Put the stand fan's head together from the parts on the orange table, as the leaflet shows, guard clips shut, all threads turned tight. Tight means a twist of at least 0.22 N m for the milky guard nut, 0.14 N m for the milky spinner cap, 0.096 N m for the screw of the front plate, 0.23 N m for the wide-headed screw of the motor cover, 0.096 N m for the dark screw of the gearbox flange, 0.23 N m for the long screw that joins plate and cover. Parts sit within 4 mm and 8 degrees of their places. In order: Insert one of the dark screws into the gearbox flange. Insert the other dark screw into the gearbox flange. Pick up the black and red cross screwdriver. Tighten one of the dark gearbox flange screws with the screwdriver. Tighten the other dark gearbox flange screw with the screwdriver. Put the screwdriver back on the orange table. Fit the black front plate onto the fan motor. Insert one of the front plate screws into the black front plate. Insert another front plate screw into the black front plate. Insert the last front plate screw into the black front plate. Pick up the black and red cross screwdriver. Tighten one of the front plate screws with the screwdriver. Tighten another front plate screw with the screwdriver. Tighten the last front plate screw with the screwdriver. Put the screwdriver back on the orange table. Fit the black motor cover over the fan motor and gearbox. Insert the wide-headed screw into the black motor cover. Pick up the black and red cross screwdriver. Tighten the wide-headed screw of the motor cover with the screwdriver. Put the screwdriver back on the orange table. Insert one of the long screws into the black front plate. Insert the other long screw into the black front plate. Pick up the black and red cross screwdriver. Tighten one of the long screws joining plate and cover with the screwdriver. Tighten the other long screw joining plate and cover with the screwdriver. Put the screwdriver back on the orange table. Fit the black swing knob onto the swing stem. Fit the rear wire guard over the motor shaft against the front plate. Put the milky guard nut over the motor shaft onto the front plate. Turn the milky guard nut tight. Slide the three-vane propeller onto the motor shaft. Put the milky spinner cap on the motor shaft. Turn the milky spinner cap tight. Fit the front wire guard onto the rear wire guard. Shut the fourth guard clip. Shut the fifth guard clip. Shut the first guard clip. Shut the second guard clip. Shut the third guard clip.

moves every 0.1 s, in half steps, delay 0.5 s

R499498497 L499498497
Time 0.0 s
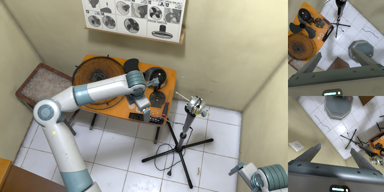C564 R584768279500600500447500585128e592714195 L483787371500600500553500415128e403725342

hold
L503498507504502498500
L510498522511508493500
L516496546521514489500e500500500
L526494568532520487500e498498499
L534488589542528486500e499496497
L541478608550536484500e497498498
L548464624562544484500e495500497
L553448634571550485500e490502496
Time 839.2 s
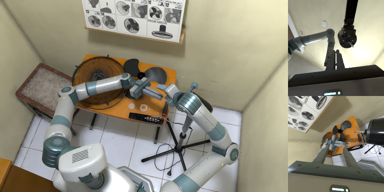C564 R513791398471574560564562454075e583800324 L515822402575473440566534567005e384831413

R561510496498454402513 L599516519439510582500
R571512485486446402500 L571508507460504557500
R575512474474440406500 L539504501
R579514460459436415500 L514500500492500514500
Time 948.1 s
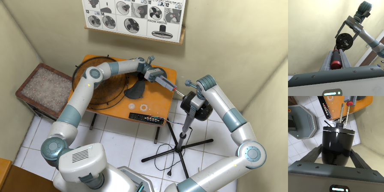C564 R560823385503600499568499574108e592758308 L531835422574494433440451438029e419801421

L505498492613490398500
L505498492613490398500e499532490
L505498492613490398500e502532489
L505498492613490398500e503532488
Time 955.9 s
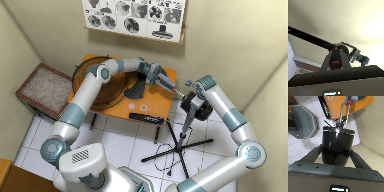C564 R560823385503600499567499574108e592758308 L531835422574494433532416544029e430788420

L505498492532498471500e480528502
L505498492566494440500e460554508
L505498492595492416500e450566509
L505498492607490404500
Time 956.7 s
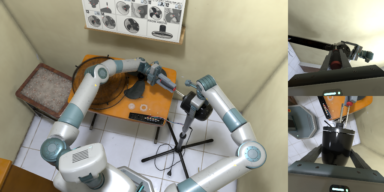C564 R560823385503600499568499574108e592758308 L531835422574494433510403521029e425793421

L505498492613490398500e496530495
L505498492613490398500
L507498493615490399500
L507498493615490399500
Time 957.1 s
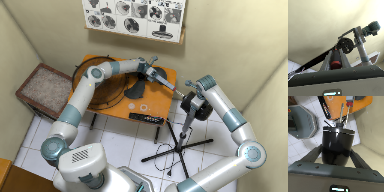C564 R560823385503600499568499574108e592758308 L531835422574494433460416463029e420799421

L507498493613490398500
L505498492613490398500e498530492
L505498492613488398500
L505498492613488398500
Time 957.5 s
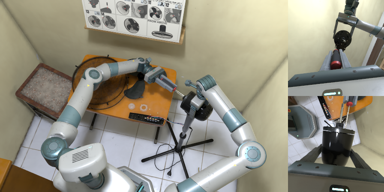C564 R560823385503600499568499574108e592758308 L531835422574494433433482428029e418803421

L507498493613488398500
L507498493613490398500
L507496493613490398500
L507496493613488398500e502530489
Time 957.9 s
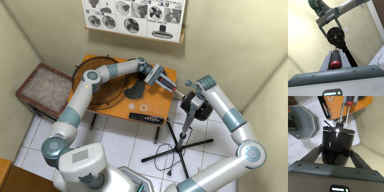C564 R560823385503600499568499574108e592758308 L531835422574494433448559438029e417808420

L505496492613488398500
L505496492613488398500
L505496492613488398500
L505496492613490398500
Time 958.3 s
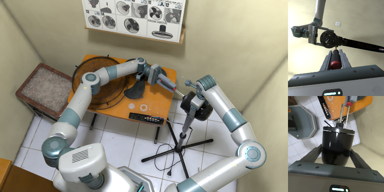C564 R560823385503600499568499574108e592758308 L532835422574494433496599486029e416813419

L505498492613490398500
L505498492613490398500e512528484
L505498492613490398500e514528485
L505498492613490398500e514526485
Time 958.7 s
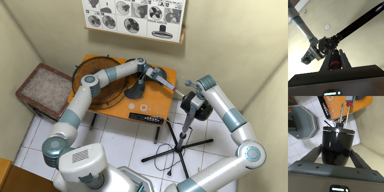C564 R560823385503600499568499574108e592758308 L531834422574494433550571549029e415817418

L505498492613490398500e515528483
L505498492613490398500e515528483
L505498492613490398500e516528482
L505498492608490402500e515526483
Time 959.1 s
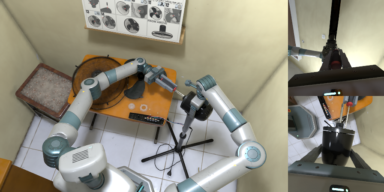C564 R560823385503600499568499574108e592758308 L532834421574494433567508574029e415822416

L505498492581492428500
hold
hold
hold
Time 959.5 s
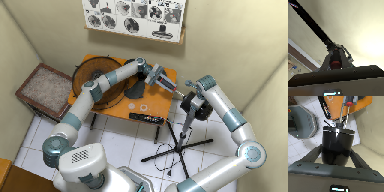C564 R560823385503600499568499574108e592758308 L532835421574494433547434558029e416826414

hold
hold
L498496499
L493498503498500503500
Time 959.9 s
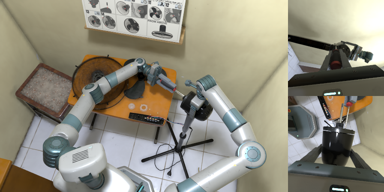C564 R560823385503600499568499574108e592758308 L532835421574493433521408532029e416828413

L492498505469502528500
L492498505435506559500
L493496503409508582500
L497496501397510594500
L498496499392510598500
L498498499389508598500e500470514
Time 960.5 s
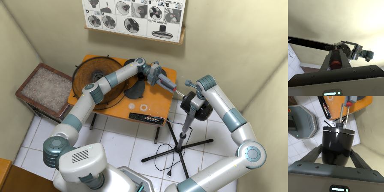C564 R560823385503600499567499574108e592758308 L531835421574494433521408532029e416828413

L498498499389508598500
L498498499389508598500
L498498499389510598500
L498498499389510598500
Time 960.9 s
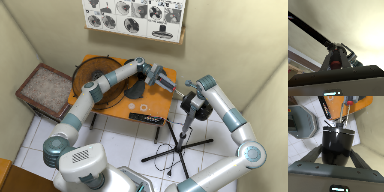C564 R560823385503600499567499574108e592758308 L531835422574494433555448565029e415825414

L500498500389510598500
L498498499389510598500e508466510
L498498499388510600500
L498498499390510601500
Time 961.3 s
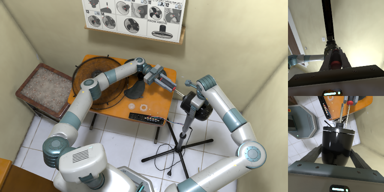C564 R560823385503600499567499574108e592758308 L531834422574493433566526571029e414821417

L498500499390510601500
L498498499391510599500
L498498499389510598500
L498498499389510598500
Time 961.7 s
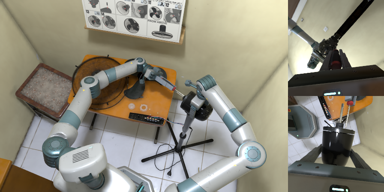C564 R560823385503600499567499574108e592758308 L531835422574493433537588531029e414816418

L498500496389510598500e518472504
L498498496391510599500
L498498496390510601500
L498498499390510601500
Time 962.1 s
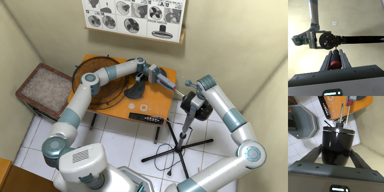C564 R560823385503600499567499574108e592758308 L531835422574494433484595473029e415811420

L498498499388510600500
L499498497389510598500
L498498496389510598500e526476500
L498496496389510598500
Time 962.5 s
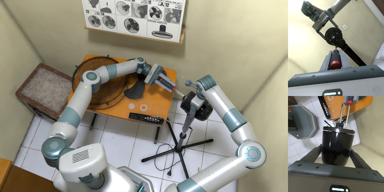C564 R560823385503600499567499574108e592758308 L531835422574494433442543431029e416806421

L497496498389510598500
L498498499389510598500
L498498499389510598500
L499498497393510596500
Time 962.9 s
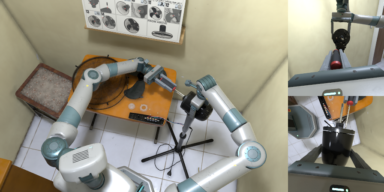C564 R560823385503600499567499574108e592758308 L531835422574494433436464432029e418803421

L498496499415508576500
L498496499440506555500e519488496
L498498499461504537500
L498498499471502527500
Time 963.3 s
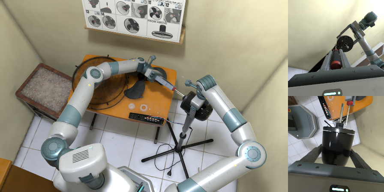C564 R560823385503600499567499574108e592758308 L531835422574494433470408475029e421799421

L499498497474502524500
L498496496475502522500
L498498496475502522500e526488495
L499500494475504522500e546470486
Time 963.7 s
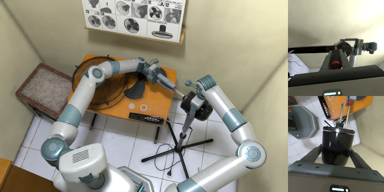C564 R560823385503600499567499574108e592758308 L531835422574494433510402520029e423796421

L499498497478502520500e559460485
hold
L499496502493500507500
hold
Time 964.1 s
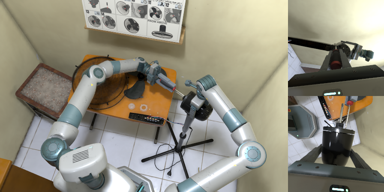C564 R560823385503600499567499574108e592758308 L531835422574494433523409534029e424794421

hold
hold
hold
L498496496
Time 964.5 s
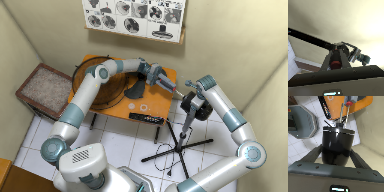C564 R560823385503600499567499574108e592758308 L531835422574494433532415543029e430789420

L500496496
L505496492
L507496488
hold
L505496492
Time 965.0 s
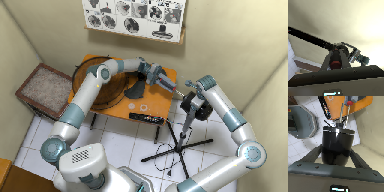C564 R560823385503600499567499574108e592758308 L531835422574494433533416544029e430788420

hold
hold
L505498492533498469500e483530501
L505498492566494440500e462552507
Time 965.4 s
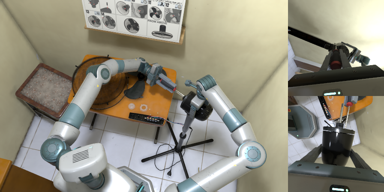C564 R560823385503600499567499574108e592758308 L531834421574494433533416544029e431788420

L505498492593492415500e449566506
L504498493604490405500e460562503
L504498493612490400500
L504498493613490398500
L505498492613490398500
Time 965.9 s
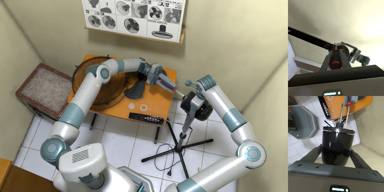C564 R560823385503600499567499574108e592758308 L531834421574494433527411537029e428790420

L505498492613490398500
L505498492613490398500
L505498492613490398500e494532494
L505498492613490398500e497530493
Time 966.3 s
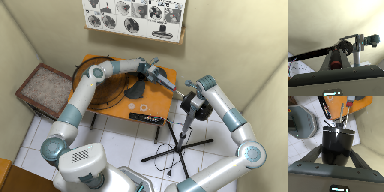C564 R560823385503600499568499574108e592758308 L531835421574494433478404484029e421798421

L505498492613490398500e497530493
L504498493613490398500e498532492
L504498493613490398500
L504498493613490398500
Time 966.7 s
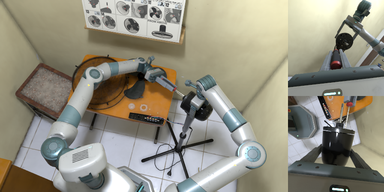C564 R560823385503600499568499574108e592758308 L532835421574494433439453436029e419803421

L504496493613490398500
L505498492613490398500
L504496493613490398500e502532489
L504498493613490398500e503534488
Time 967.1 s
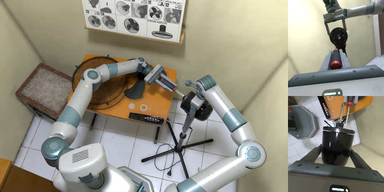C564 R560823385503600499568499574108e592758308 L532835421574494433438532428029e417807421

L504496493613490398500e505532489
L504498493613490398500e506534487
L504498493613490398500e506534487
L504498493613490398500e507534485
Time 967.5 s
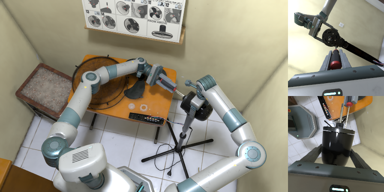C564 R560823385503600499568499574108e592758308 L532834421574494433476590465029e415812419

L504496493613490398500e507534485
L504498493613490398500e510534485
L505498492611490397500e509532482
L505498492611490397500
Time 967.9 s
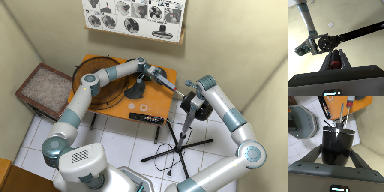C564 R560823385503600499568499574108e592758308 L532834421574494433529593524029e415816418

L504498493613490398500
L504496493613490398500
L504496493613490398500
L504498493613490398500
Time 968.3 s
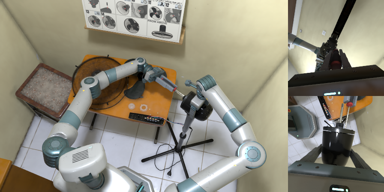C564 R560823385503600499568499574108e592758308 L532834421574494433564537567029e415821416

L503498492608490402500e514526485
L504498493579492427500
L504498493546496456500
hold
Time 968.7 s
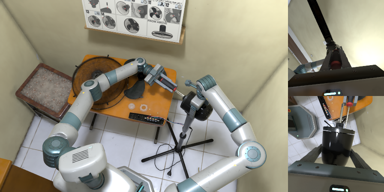C564 R560823385503600499568499574108e592758308 L532834421574494433560459569029e416825414

hold
hold
hold
L497496498
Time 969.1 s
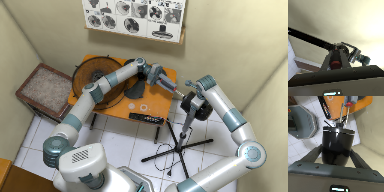C564 R560823385503600499568499574108e592758308 L532835421574494433525410536029e416829412

L492498502495500504500
L491498504468502529500
L492498505435504559500
L493498503409508582500
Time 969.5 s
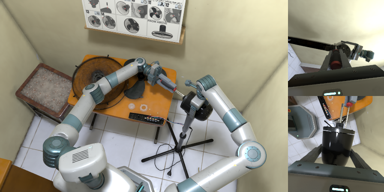C564 R560823385503600499568499574108e592758308 L532835421574494433520407531029e417829412

L497496501396508591500
L498496499391510595500e501470513
L498498499389510598500
L498498499389510598500
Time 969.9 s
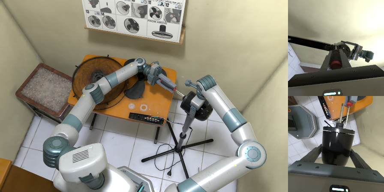C564 R560823385503600499567499574108e592758308 L531835422574494433527412538029e416828413

L498498499391510599500
L498498499391510599500
L500498500391510599500
L500500500388510600500e508468510
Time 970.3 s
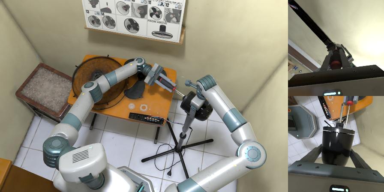C564 R560823385503600499567499574108e592758308 L531834422574493433561466571029e415824415

L500498500388508600500
L498500499388508600500
L498498499391510599500
L497498498389510598500
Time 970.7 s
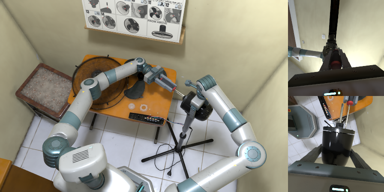C564 R560823385503600499567499574108e592758308 L531834422574493433562544564029e414820417

L498498499389510598500
L498498496389510598500e513468506
L499498497389510598500
L498498496391510599500
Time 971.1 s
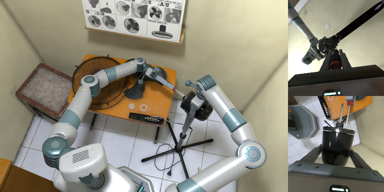C564 R560823385503600499567499574108e592758308 L531835422574493434524596517029e414815419

L498498499391510599500
L497498498389510598500
L498498499389510598500
L498498496388510600500e522474502
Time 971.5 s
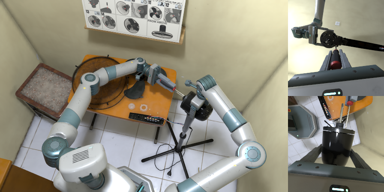C564 R560823385503600499567499574108e592758308 L531835422574493433472587459029e415810420

L499498497389510598500
L499498497389510598500
L499498497389510598500
L497496498389510598500e526476500
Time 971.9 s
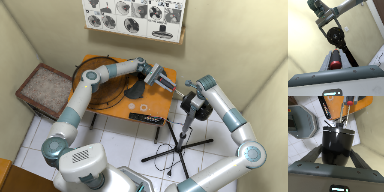C564 R560823385503600499567499574108e592758308 L531835422574494433437525427029e416806421

L497496498389510598500
L497496498389510598500
L499498497393510596500
L499498497415508576500
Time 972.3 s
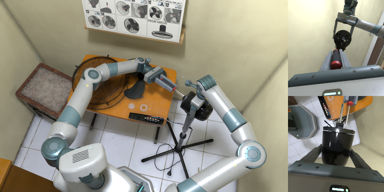C564 R560823385503600499567499574108e592758308 L531835422574494433441447439029e419802421

L498498499440506555500
L498498499459504536500
L498498499469502528500
L498496499472502525500
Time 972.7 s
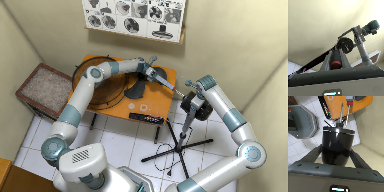C564 R560823385503600499567499574108e592758308 L531835422574494433482402489029e421797422

L498496499474502524500e517492496
L498498496475502522500e531484496
L499498494475504522500e550470489
L499498497478502520500e558464487
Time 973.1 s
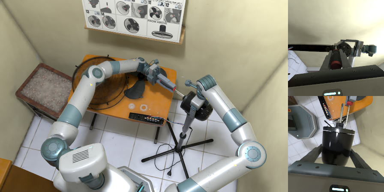C564 R560823385503600499567499574108e592758308 L531835422574494433513404524029e422796421

hold
hold
hold
hold
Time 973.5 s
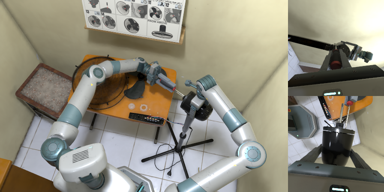C564 R560823385503600499567499574108e592758308 L531835422574493433525411537029e425793421

hold
hold
L498498496
L499498494
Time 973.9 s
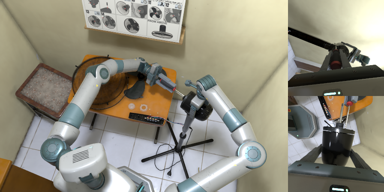C564 R560823385503600499567499574108e592758308 L531835422574494433532416544029e430789420

L503496492
L506496490
hold
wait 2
L504498493
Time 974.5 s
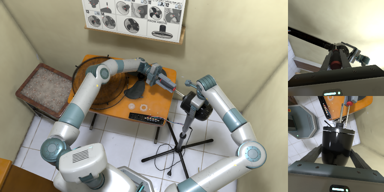C564 R560823385503600499567499574108e592758308 L531835421574494433532416544029e430788420

L506496490506500494500
L506498490533498469500e485534502
L506498490569494439500e464554508
L506498490595492416500e462558507
L506498490608492402500e469552500
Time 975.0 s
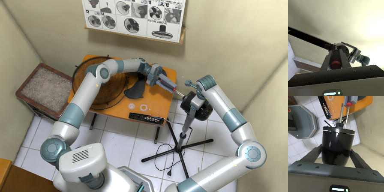C564 R560823385503600499567499574108e592758308 L531834421574494433532416544029e430788420

L506498490615490399500e483542501
L506498490617490396500
L506498490617490396500
L506498490617490396500
